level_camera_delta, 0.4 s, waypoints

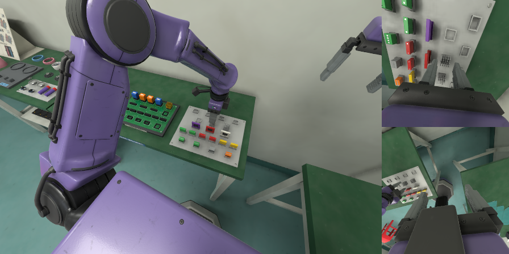R 405 221 304, 0 100 0, 89 0 -46, 94. L 102 484 399, -1 100 0, 34 0 94, 39. Camera 541, 0 82 58, 100 0 0

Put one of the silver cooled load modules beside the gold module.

R500500500 L502532499500500499500
